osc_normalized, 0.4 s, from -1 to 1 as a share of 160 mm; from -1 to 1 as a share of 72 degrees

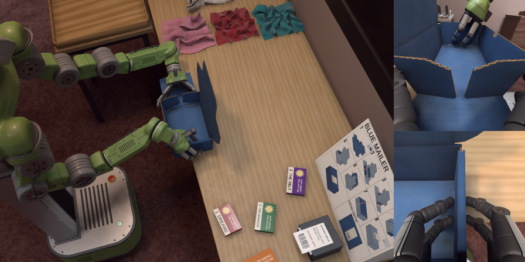R 591 -115 786, 50 0 -87, -1 -100 0, 15, tips 18 -15 146, 18 15 146, -18 15 146, -18 -17 146. L 591 108 787, -2 -95 -30, -100 2 0, 126, tips 18 101 127, 18 -99 133, -18 -103 129, -18 101 130. Base. Camera 529 -974 2398, 5 50 -86, 97 -25 -9

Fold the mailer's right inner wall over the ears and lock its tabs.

[0.000, 0.000, 0.000, 0.000, 0.000, 0.000, 0.67, 0.000, -0.024, 0.005, 0.000, 0.024, 0.001, 0.000, 0.013, 0.000, 0.000, -0.009, 0.002, -0.003, -0.009, 0.000, 0.000, 0.000, 0.000, -1.00, 0.000, 0.000, 0.000, 0.000, -0.001, -0.002, 0.000, 0.000, 0.000, 0.000, 0.000, 0.000, 0.000, 0.000, 0.000]
